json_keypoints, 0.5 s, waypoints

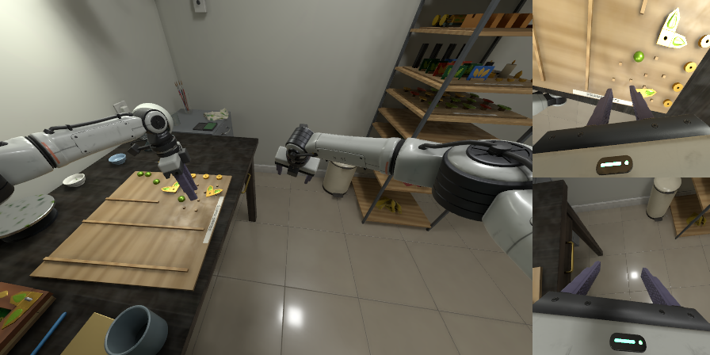R 688 -21 86, 52 0 -85, -22 -97 -14, 96. L 555 326 84, 1 -16 -99, 90 42 -6, 40. Base. Camera 154 11 529, 75 10 -65, 14 -99 0
{"right": {"points": [625.4, -21.1, 188.6, 700.9, 35.2, 94.3, 675.7, -77.0, 78.5]}, "left": {"points": [553.9, 345.9, 202.1, 581.8, 338.7, 81.9, 527.6, 313.5, 85.7]}, "base": [0.0, 0.0, 0.000]}

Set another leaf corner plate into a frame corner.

{"right": {"points": [625.5, -21.3, 188.5, 701.0, 35.1, 94.3, 675.8, -77.1, 78.4]}, "left": {"points": [628.7, 291.7, 201.8, 657.8, 281.3, 82.0, 601.7, 260.4, 85.2]}}
